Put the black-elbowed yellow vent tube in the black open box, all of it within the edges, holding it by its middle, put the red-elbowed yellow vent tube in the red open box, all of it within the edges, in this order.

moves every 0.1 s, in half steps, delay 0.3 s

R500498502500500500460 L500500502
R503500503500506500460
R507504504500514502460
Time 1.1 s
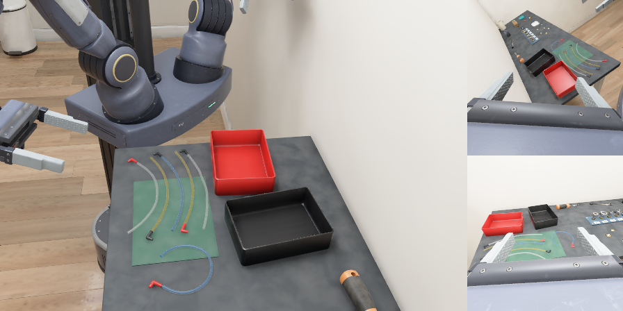C538 R440613394596526495497491400110e404550455 L524583489487547412415541534110e499547611

R517508508503524503500
R521510511503530505460
R526512514506536507460
R527514516508538506460
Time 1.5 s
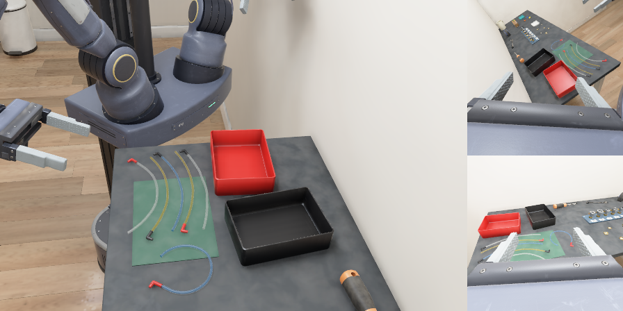C538 R442614394595527487488492401082e406548458 L524583488487547413415541534110e499546611

R527516518510538506500
R527518518510536506500
R530518521510536508500
R531518523512536507500
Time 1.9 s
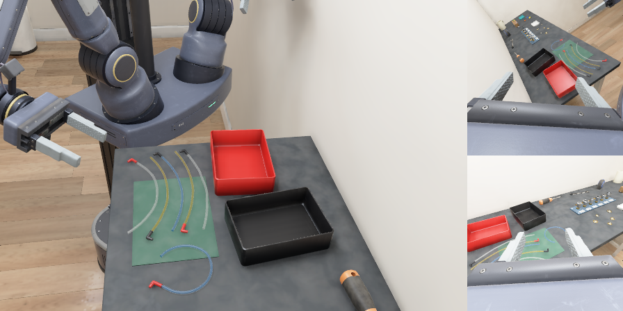C538 R448618397587532464463496407070e415542469 L524583489487547412415541534110e499546611

R532520527514536507500
R530522528514536507500
R530524530517534508500e543494565
R533528533518534508500e542496568
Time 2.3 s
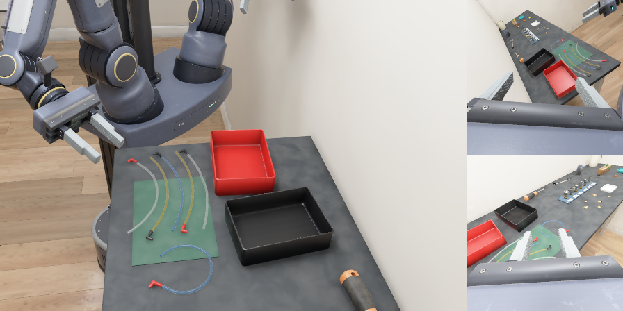C538 R454622401574540446440501420032e423538481 L524583489487547412415541534110e499546611

R534530535518532508500
R534532537519532510500
R532534537521530511500
R533536539523528511500
